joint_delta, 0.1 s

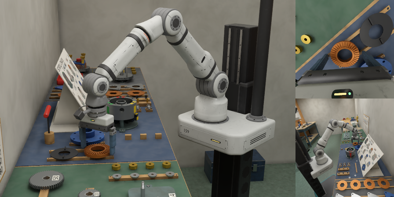R joints 3 40 86 0 55 -20, 668 -32 31, 0 0 -100, 29 -96 0, 110. Torso joints 439. Base. Camera 1477 1013 611, -68 -67 -29, -71 71 1

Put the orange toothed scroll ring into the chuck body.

R500500499500501500460 B500500500
